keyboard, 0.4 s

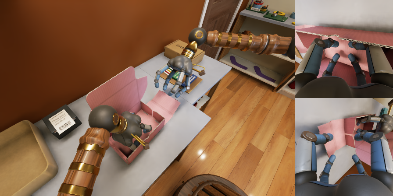R 100 507 474, -47 71 -53, -88 -44 18, 96, tips 0 -58 179, 57 0 179, 0 58 179, -58 0 179. L -52 593 282, 26 92 29, 10 28 -96, 49, tips 0 34 178, 35 0 179, 0 -34 179, -35 0 178. Base. Camera 623, -1 77 64, 100 1 0

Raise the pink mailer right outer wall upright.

R> d21 f42 w24 i2 q4 j3 x1 L> x18 thumb 0 -17 -7 index -13 0 -5 middle 0 13 -5 ring 20 1 -7
